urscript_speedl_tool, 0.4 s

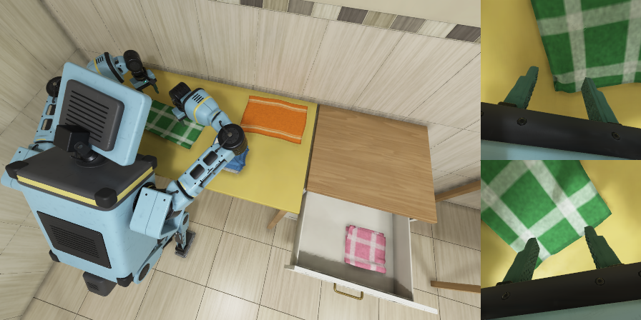R -259 876 635, -6 99 9, 76 -1 65, 63. L -483 879 807, 0 100 -1, -76 0 -65, 60. Base. Camera 1787, 0 90 43, 100 1 0

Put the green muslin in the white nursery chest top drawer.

speedl(in_tool([0.015, -0.087, 0.003, -0.10, 0.11, 0.56]), a=5) # right
rq_move(109) # right
speedl(in_tool([0.054, -0.033, 0.002, -0.01, 0.00, 0.54]), a=5) # left
rq_move(98) # left
set_base([0.000, 0.000, 0.000])
